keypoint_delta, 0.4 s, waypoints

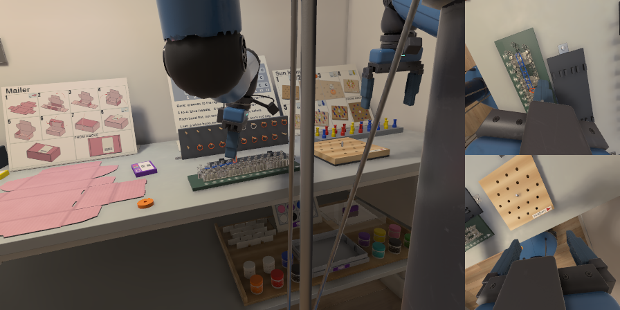R 374 87 649, 1 99 14, 100 0 -2, 94. L -19 191 661, -22 97 4, 20 0 98, 0. Base. Camera 250, -2 28 96, 100 8 0

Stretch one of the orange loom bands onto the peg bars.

R500500500 L482499507531505494531505494 B500500500
